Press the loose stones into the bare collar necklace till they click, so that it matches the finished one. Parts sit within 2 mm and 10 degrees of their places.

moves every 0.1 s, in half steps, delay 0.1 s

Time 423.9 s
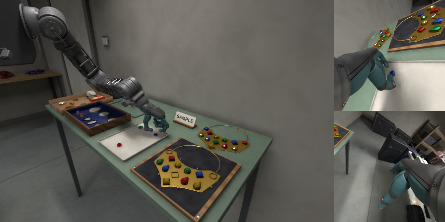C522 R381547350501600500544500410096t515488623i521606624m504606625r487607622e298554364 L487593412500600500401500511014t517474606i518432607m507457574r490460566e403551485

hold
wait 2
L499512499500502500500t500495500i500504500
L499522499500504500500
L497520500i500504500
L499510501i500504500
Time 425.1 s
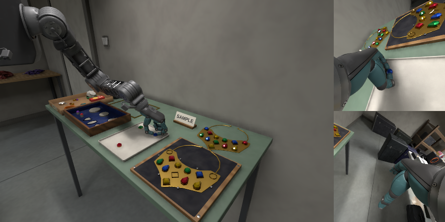C522 R381547350501600500544500410096t515488623i521606624m504606625r487607622e298554364 L487596412500600500401500513008t517471606i518439608m507457574r490460566e402551485

L501498499i501504498m500500497
L504478490t501497499m500500497r500500497
L509460480500502500500t500496499i500505498m500500497r500500497
L517460460500504500500i501506498m500500497
L526474444500506500500t500495498m500500497r500499497
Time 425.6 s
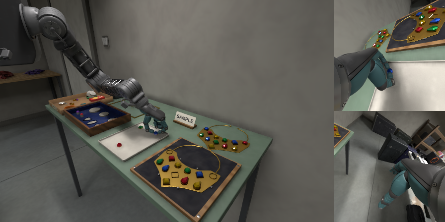C522 R381547350501600500544500410096t515488623i521606624m504606625r487607622e298554364 L488591409500600500401500514005t518468606i518439608m507457570r490460562e406551482

L533484422500506500500t500493497i501507497m500500497e558502445
L537492410500508500500
L540498410500508500500t500492496i501508496m500500497r500499498
L536502417500508500500
L527504434500506500500
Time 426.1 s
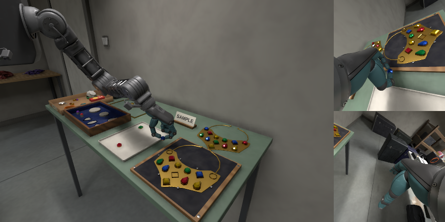C522 R381547350501600500544500410096t515488623i521606624m504606625r487607622e298554364 L496588390500600500402500520005t518468607i518440608m507457566r490459559e418552468

L520504455500504500500i502509496m500499498r500499498
L511504475
L506502486499502499500
hold
hold
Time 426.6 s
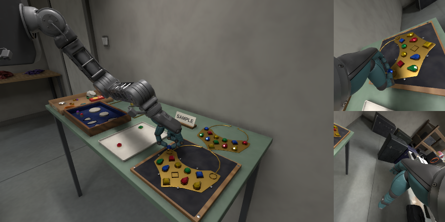C522 R381547350501600500544500410096t515488623i521606624m504606625r487607622e298554364 L501589378500600500403500523005t517468607i519440608m507456563r490457556e424551458

hold
hold
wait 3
L501512501500492500500
L501520501500484500500
L500518500
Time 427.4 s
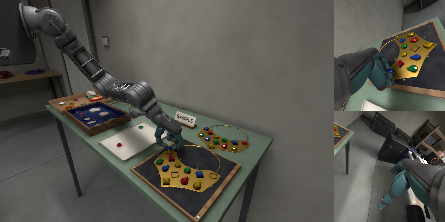C522 R381547350501600500544500410096t515488623i521606624m504606625r487607622e298554364 L502591378500600500402500520005t517468607i519440608m507456563r490457556e423552457

L500512500
L500512503
L497516503
L490524504
L487532507
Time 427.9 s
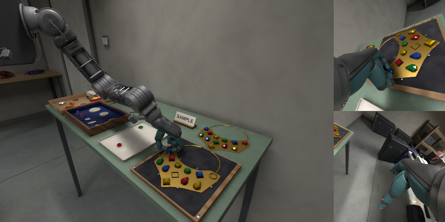C522 R381547350501600500544500410096t515488623i521606624m504606625r487607622e298554364 L501593378501600500401501517005t517468606i519439608m507456563r490457556e422552456

L487532507
hold
hold
L496514504t500496499i500505498
L500502500t500500501i500501500
L503496500t500502500i500498500
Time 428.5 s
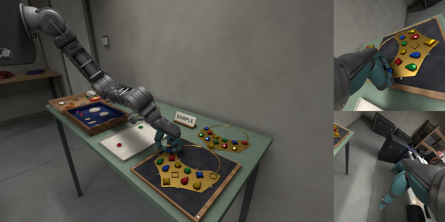C522 R381547350501600500544500410096t515488623i521606624m504606625r487607622e297554364 L501594378501600499401501517005t517467605i519438608m507456563r490457556e421553457

L501490501t500505500i500496500
L497482508t500506501i500495500
L489478517500502500500t500504500i499496500m500501504r500501503e501494527
L476482535500506500500t500502501m500500506r500502506e493496547
L466488554500510500500m500501507r500503507
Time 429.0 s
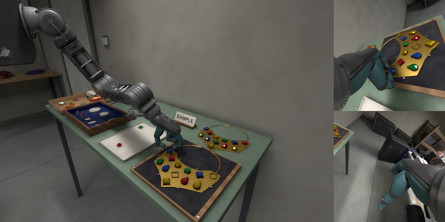C522 R381547350501600500544500410096t515488623i521606624m504606625r487607622e298554364 L500590380500600500402500517013t517473606i518434608m507456564r490457557e422552459

L453494572501514501500m500500506r500501506
L444496583501516501500m500500505r500500504
L440498590499516501500
L442500592499516501500
L442500592500516500500r500500501
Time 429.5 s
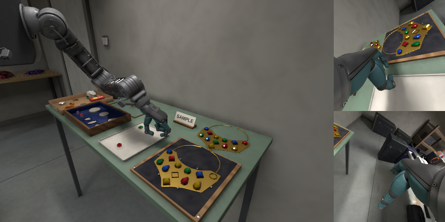C522 R381547350501600500544500410096t515488623i521606624m504606625r487607622e298554364 L487588400500600500404500529014t517473606i518433608m507457573r490459565e411550482

L442500589500516500500e432456590
L444506583501514501500e433450580
L450514578501512501500e436450566
L460516559499510501500
L470518544500508500500
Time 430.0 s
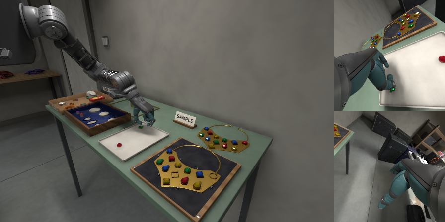C522 R381547350501600500545500410096t515488623i521606624m504606625r487607622e298554364 L472590423500600500409500542014t517473606i518433608m507456574r490459566e392538504

L484514527500506500500
L491510514
hold
hold
hold
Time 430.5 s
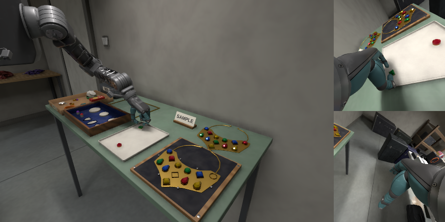C522 R381547350501600500544500410096t515488623i521606624m504606625r487607622e298554364 L468593430500600500411500546014t517473606i518433608m507456574r490459566e386533509

hold
hold
L500512500t500495500i500505500
L500524500
L500520500i500505500
L500510500i501505500
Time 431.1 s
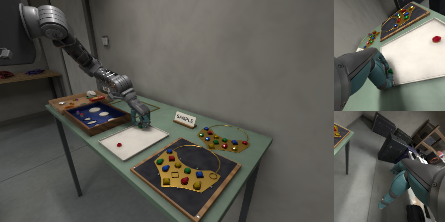C522 R381547350501600500544500410096t515488623i521606624m504606625r487607622e298554364 L468596430500600500411500546008t517470606i518437608m507456574r490459566e386534509

Li500505500
Lt500503500i500505500
Lt500501499i500501499
Lt501497498i501502498m500500499r500500498
Lm500500497r500500497
